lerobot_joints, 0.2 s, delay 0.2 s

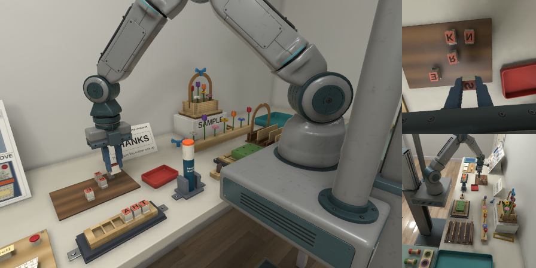R joints -43 42 1 98 -2 39 45, 450 372 84, 1 0 -100, 0 -100 0, 21. Torso joints 545. Base. Camera -141 550 385, 71 -62 -34, -66 -75 0
{"j1.pos": -42.9, "j2.pos": 42.3, "j3.pos": 1.2, "j4.pos": 97.9, "j5.pos": -1.8, "j6.pos": 39.4, "j7.pos": 44.9, "grip.pos": 19, "t1.pos": 545.5, "forward.pos": 0.0, "left.pos": 0.0, "turn_left.pos": 0.0}

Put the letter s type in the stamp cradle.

{"j1.pos": -44.2, "j2.pos": 40.6, "j3.pos": 10.9, "j4.pos": 101.2, "j5.pos": -12.0, "j6.pos": 38.8, "j7.pos": 21.3, "grip.pos": 16, "t1.pos": 545.5, "forward.pos": 0.1, "left.pos": 0.0, "turn_left.pos": 0.0}
